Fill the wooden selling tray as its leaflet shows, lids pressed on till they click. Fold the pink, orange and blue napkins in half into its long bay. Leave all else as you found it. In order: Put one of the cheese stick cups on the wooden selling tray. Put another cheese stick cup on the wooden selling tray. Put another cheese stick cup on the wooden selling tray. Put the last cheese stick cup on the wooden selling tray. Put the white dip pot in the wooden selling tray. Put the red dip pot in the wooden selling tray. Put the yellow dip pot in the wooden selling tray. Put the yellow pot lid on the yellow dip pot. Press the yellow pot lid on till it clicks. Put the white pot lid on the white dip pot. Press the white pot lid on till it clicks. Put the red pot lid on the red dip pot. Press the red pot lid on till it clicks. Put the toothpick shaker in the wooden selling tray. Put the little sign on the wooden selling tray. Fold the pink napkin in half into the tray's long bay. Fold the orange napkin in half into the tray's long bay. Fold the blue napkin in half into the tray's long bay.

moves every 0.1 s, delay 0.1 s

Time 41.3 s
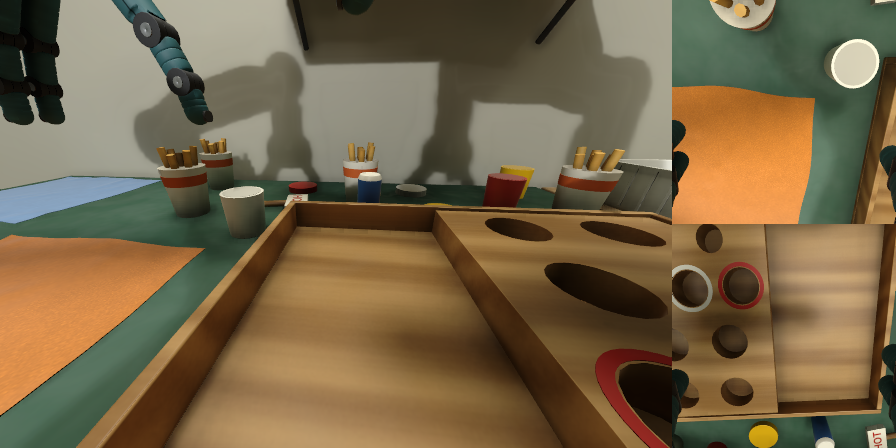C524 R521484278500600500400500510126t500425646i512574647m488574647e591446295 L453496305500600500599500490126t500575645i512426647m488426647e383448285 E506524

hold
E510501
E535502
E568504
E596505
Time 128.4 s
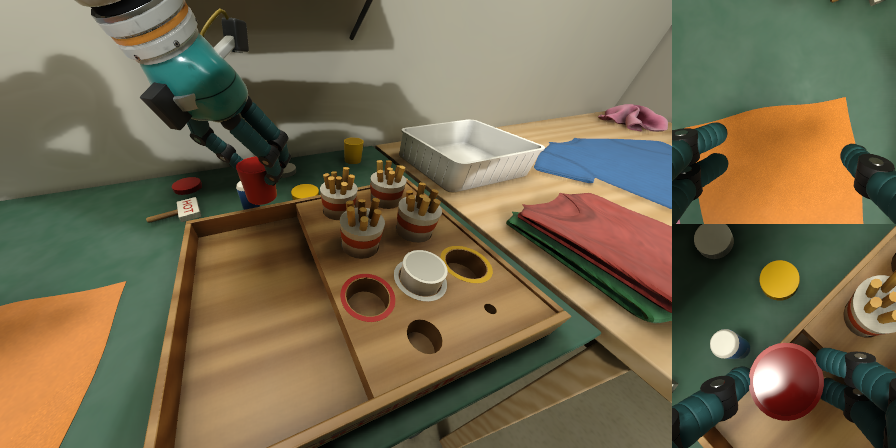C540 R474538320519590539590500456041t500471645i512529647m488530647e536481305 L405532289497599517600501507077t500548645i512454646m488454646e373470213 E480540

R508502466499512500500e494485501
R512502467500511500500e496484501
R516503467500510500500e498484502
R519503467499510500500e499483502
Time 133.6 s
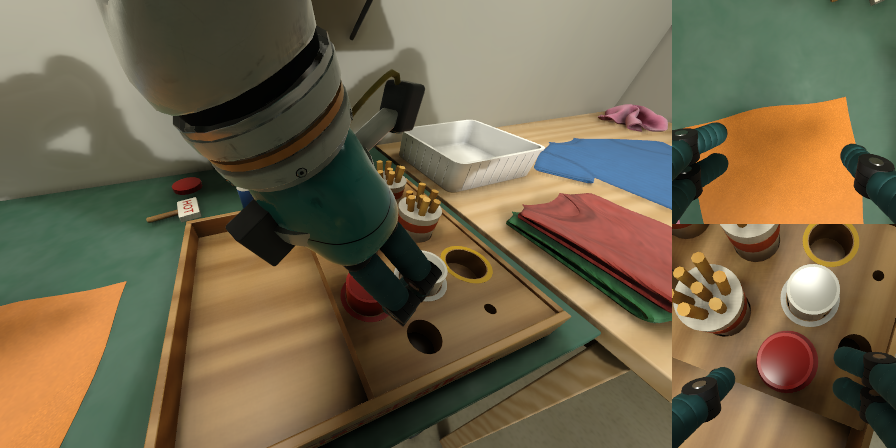C540 R506542287531591529568501426067t500457646i512542647m488542647e547466309 L405532289497599517600501507077t500548645i512454646m488454646e373470213 E480540

R506483514500491499500i500502500m500502500
R506493520500487499500
R504494526501485499500t500499500
R504496530501485499500i500501500m500501500
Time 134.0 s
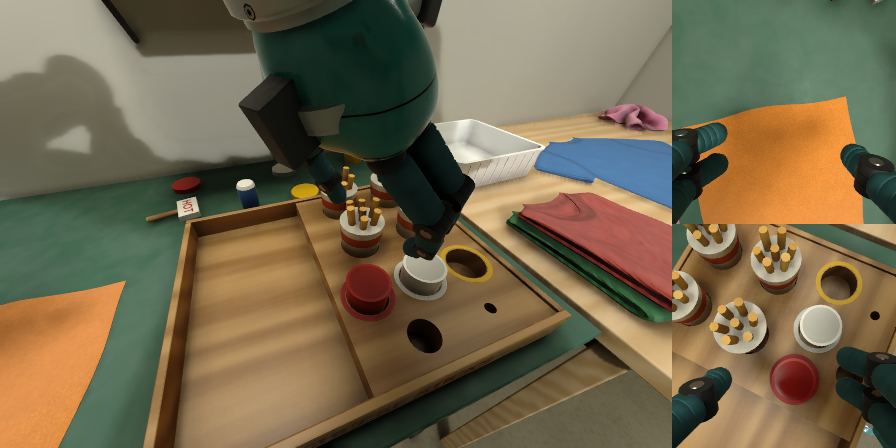C540 R508531294527590533576501435071t500455646i512543647m488544647e553454310 L405532289497599517600501507077t500548645i512454646m488454646e373470213 E480540

R504497532501486500500
R504497535501485500500i500501500m500501500
R504498537501485499500
R504499537501485499500e523493497
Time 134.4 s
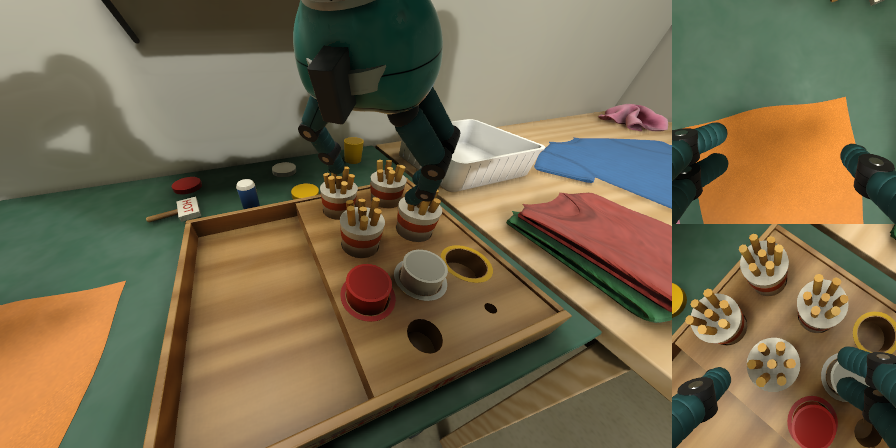C540 R510530308520590540589501454072t500455646i512544647m488544647e563451310 L405532289497599517600501507077t500548645i512454646m488454646e373469213 E480540

R504499536501485500500e522494497
R505499535502485500500e523496497
R506503533502485500500e522500497
R506502535503485500500
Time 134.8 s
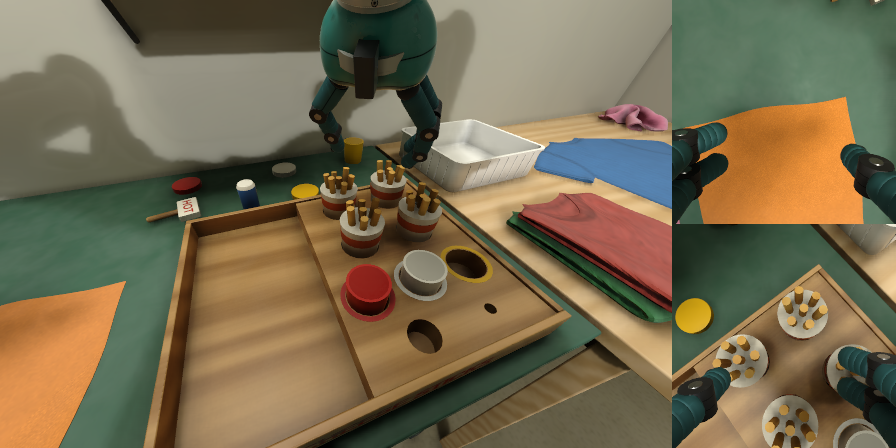C540 R512530323512589544597500475073t500455646i512544647m488544647e573449309 L405532289497599517600501507077t500548645i512454646m488454646e373470213 E480540

R507504535504486500500
R507506535503486500500
R507507536503485500500
R506508537503485500500
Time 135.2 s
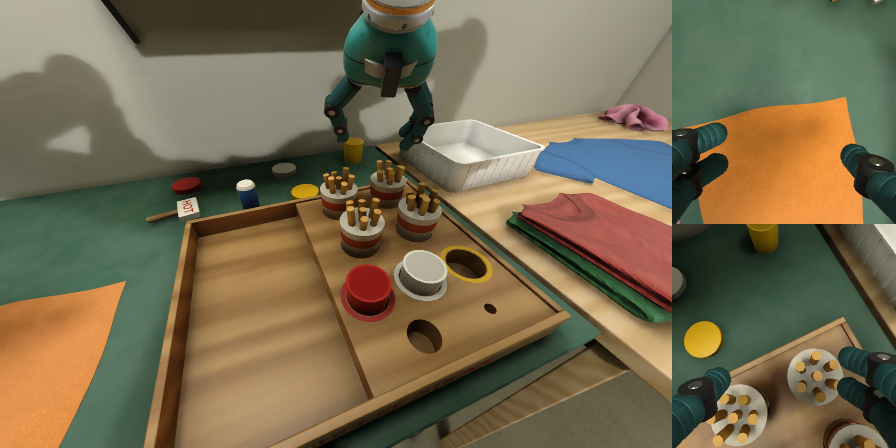C540 R515532339502587550600500496073t500455646i512544647m488544647e582450307 L405532289497599517600501507077t500548645i512454646m488454646e373470213 E480540

R506509537503486500500
R504512537503487501500e506506499
R503517538502489501500e501508501
R502523539501490500500
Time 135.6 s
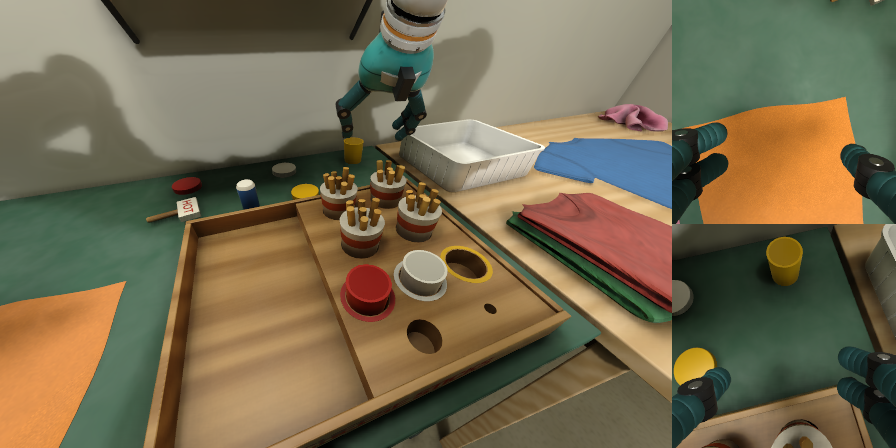C540 R518536355492585552599499517073t500455646i512544647m488544647e587453306 L405532289497599517600501507077t500548645i512454646m488454646e373470213 E480540

R501527540501491500500
R499526541501492500500
R497522541500493500500
R494517538498495500500
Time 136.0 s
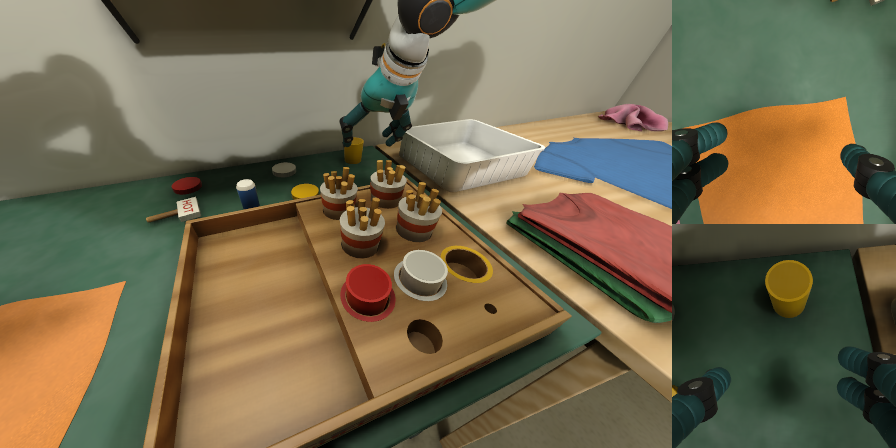C540 R518548374484585551595499531073t500455646i512544647m488544647e580462309 L405532289497599517600502507077t500548645i512454646m488454646e373470213 E480540

R494513533497497499500
R495508524498498499500
R497504515
R499501507
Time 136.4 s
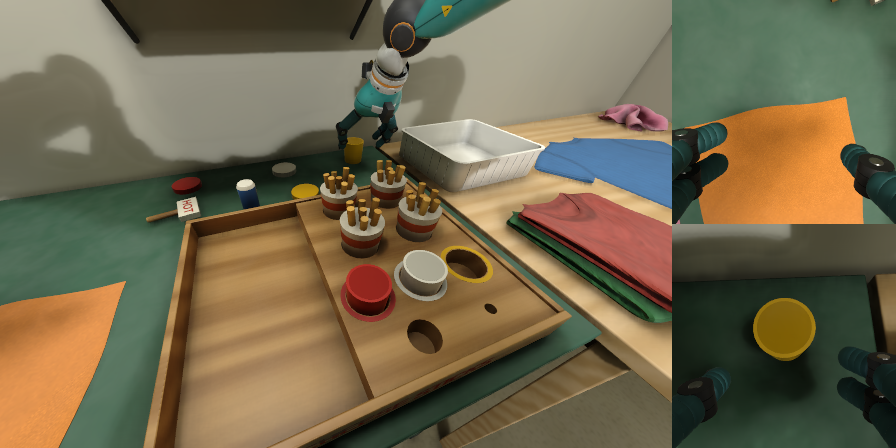C540 R516553386483587547593500536073t500455646i512544647m488544647e572468310 L405532289497599517600502507077t500548645i512454646m488454646e373470213 E480540

hold
hold
R499501502499500500500
R498503505499500499500t500501500i500499500m500499500
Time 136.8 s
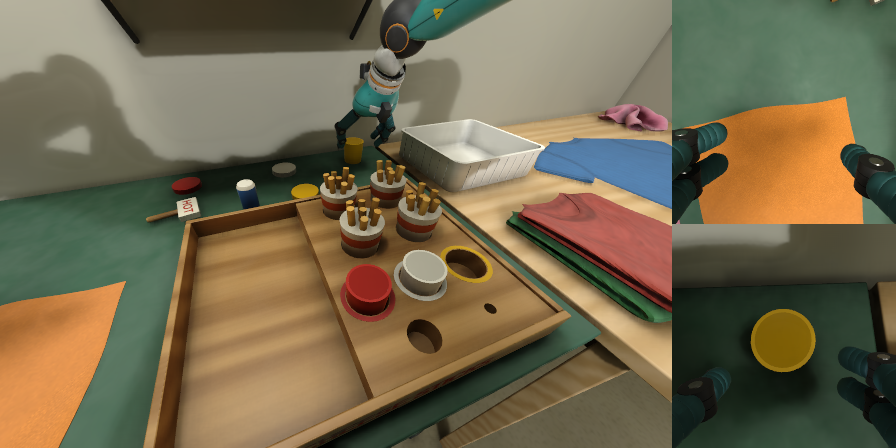C540 R516554387483587547593499536073t500455646i512544647m488544647e571470310 L405532289497599517600501507077t500548645i512454646m488454646e373470213 E480540

R497504508498500499500
R496505510497499499500t500500499
R496505512497500499500t500504500i500497500m500497500
R495506511497500498500t500500499i500499500m500500499
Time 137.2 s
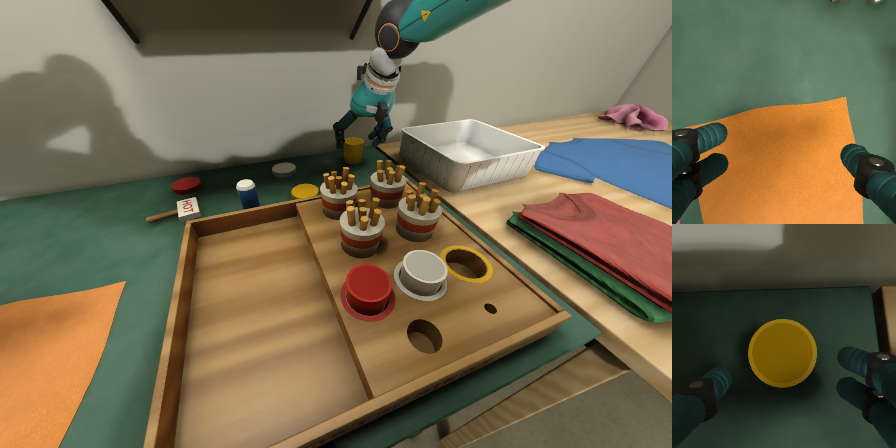C540 R515555390483588544593500536071t500455646i512544647m488544647e566473310 L405532289497599517600501507077t500548645i512454646m488454646e373470213 E480540

R496504509t500501500m500499500
R497503506499500500500t500499500
hold
hold
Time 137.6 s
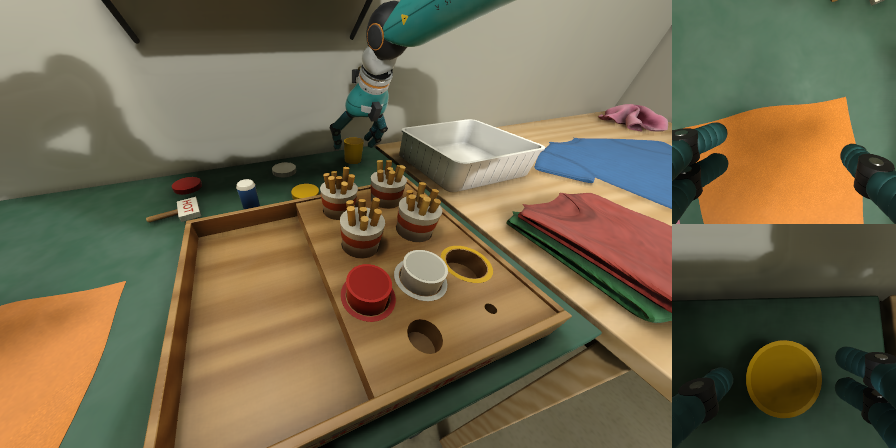C540 R513557394485590540593500536069t500456645i512543647m488543646e557479310 L405532289497599517600501507077t500548645i512454646m488454646e373470213 E480540

hold
hold
Rt500505500i500495500m500495500
hold
Rt500505500i500495500m500495500
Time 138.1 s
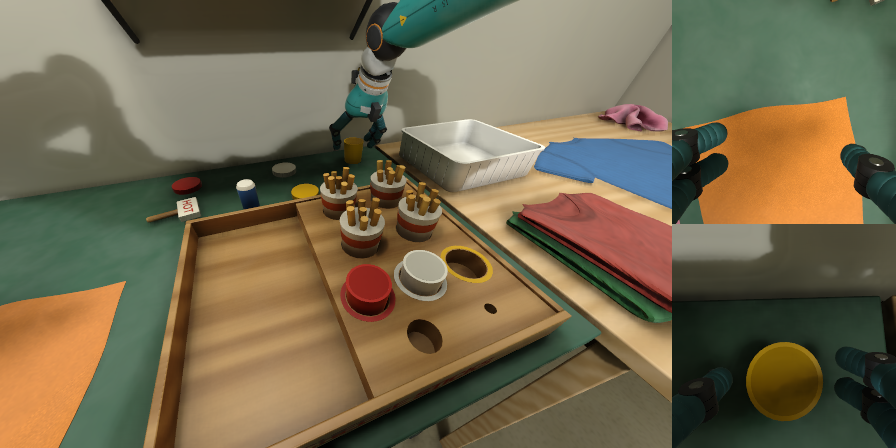C540 R513558394485590540593500536066t500458645i512541647m488541647e557479310 L405532289497599517600501507077t500548645i512454646m488454646e373470213 E480540

Rt500505500i500495500m500495500
Rt500505500i500495500m500495500
Rt500505500i500495500m500495500
Rt500505500i500495500m500495500
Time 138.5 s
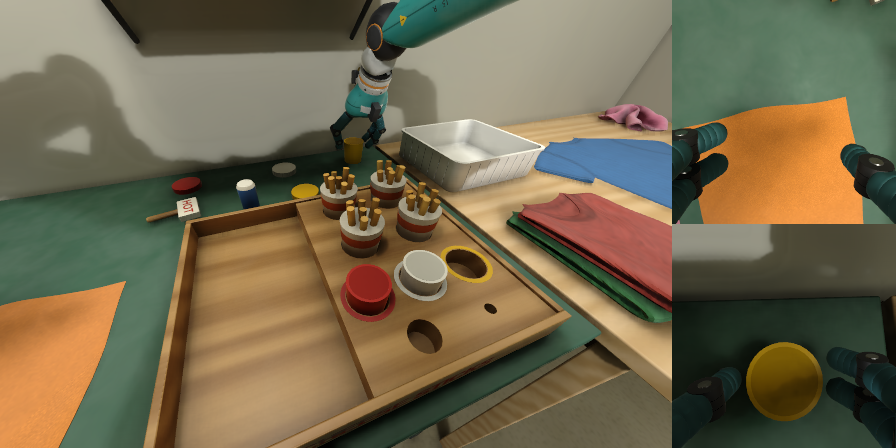C540 R513558394485590540593500536056t500463645i512536647m488536647e557479310 L405532289497599517600501507077t500548645i512454646m488454646e373470213 E480540

Rt500505500i500495500m500495500
Rt500505500i500495500m500495500
Rt500505500i500495500m500495500
Rt500501500i500495500m500495500
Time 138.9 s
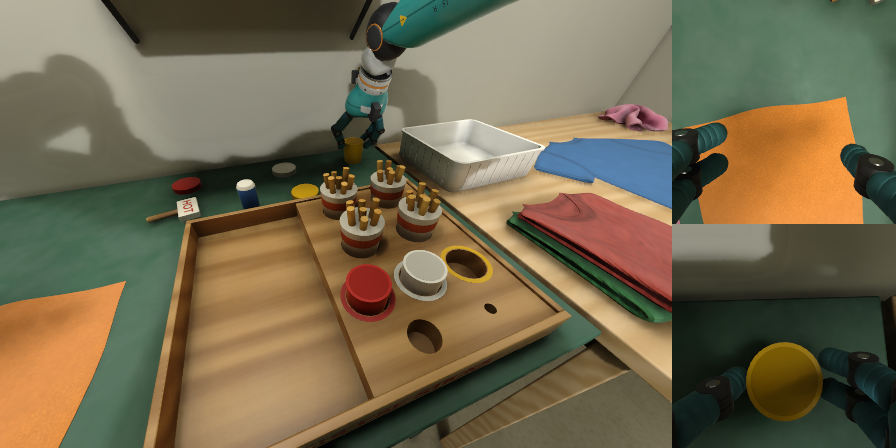C540 R513558394485590540593500536045t500468646i512531647m488531647e557479310 L405532289497599517600501507077t500548645i512454646m488454646e373470213 E480540

Rt500501500i500499500m500499500
Rt500505499i500497499m500497499
Rt500509498i500496499m500495499
hold
Ri500495499m500494499
hold
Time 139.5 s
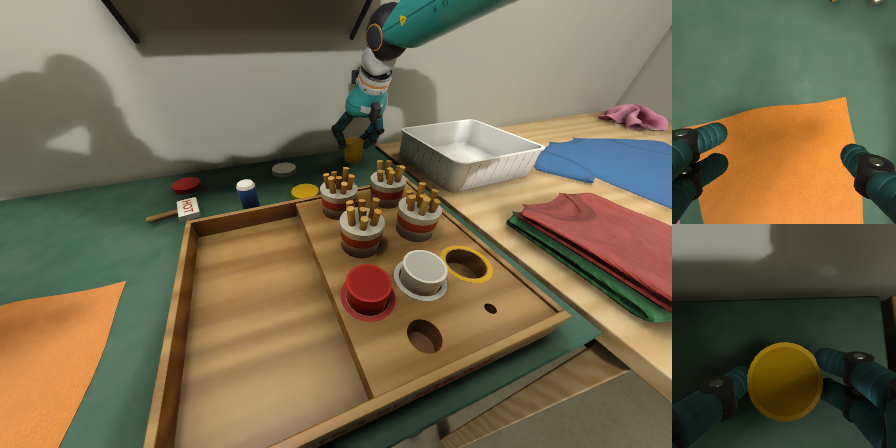C540 R513558394485590540593500536041t500470645i512528647m488529647e557479310 L405532289497599517600501507077t500548645i512454646m488454646e373470213 E480540

hold
R502498497
R504496494
R508494488500499500500
R511493481500497500500
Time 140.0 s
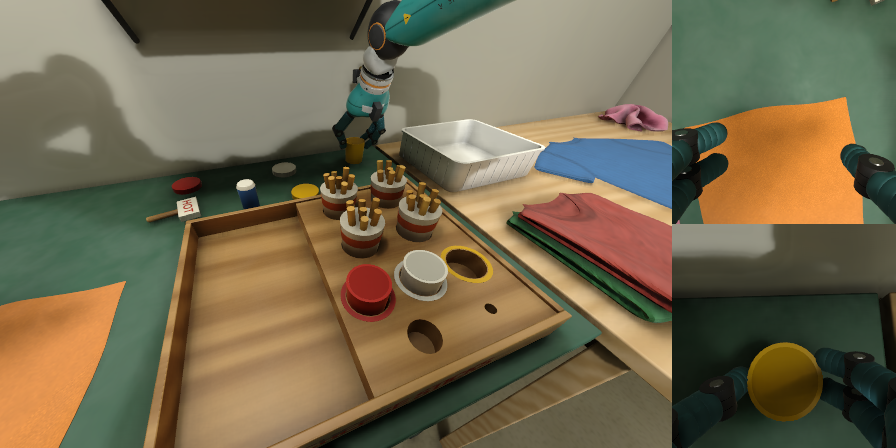C540 R514557392485590540593500536041t500470645i512528647m488529647e563475310 L405532289497599517600501507077t500548645i512454646m488454646e373470213 E480540

R516494475500494500500e537476500
R518496470500492500500
R520497469499492500500
R520497470499491500500
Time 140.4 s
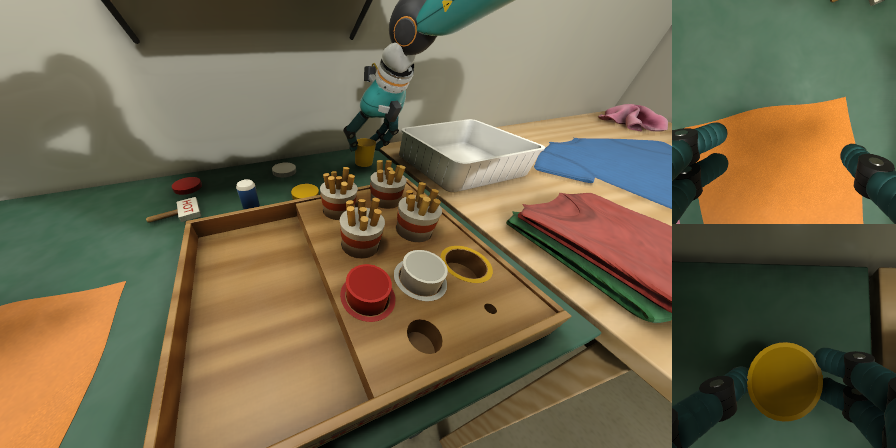C540 R520554383482590540590499543041t500470645i512528647m488529647e575468310 L405532289497599517600501507077t500548645i512454646m488454646e373470213 E480540

R519495474499489500500
R517492478500488500500
R516489481500487500500
R516486482499485500500
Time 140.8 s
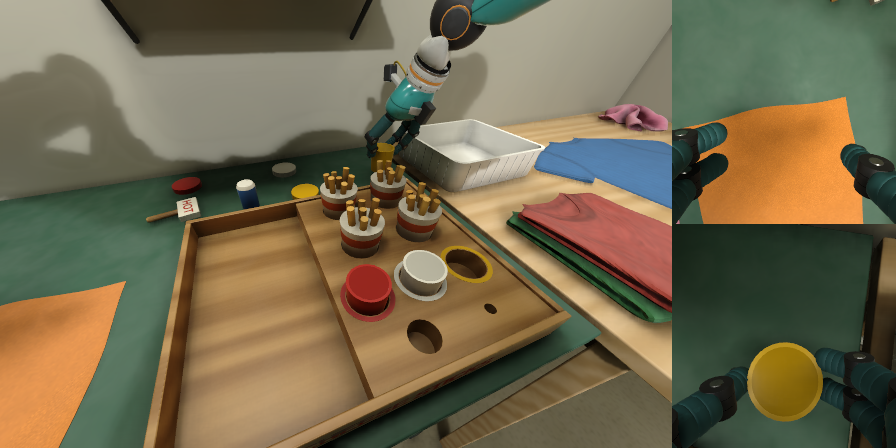C540 R528552371476590537582499557041t500470645i512528647m488529647e590462306 L405532289497599517600501507077t500548645i512454646m488454646e373470213 E480540

R516485483499485500500
R516486482500485500500
R515488481500485500500
R516490480499485500500
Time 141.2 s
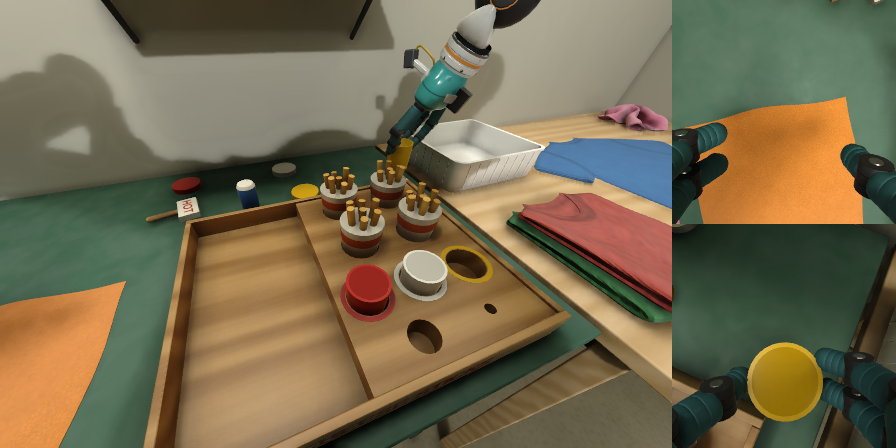C540 R535545362468590529566499575041t500470645i512528647m488529647e604457299 L405532289497599517600501507077t500548645i512454646m488454646e373470213 E480540

R516491478499485500500
R516492477500485500500
R515493476500485500500
R514494475500485500500
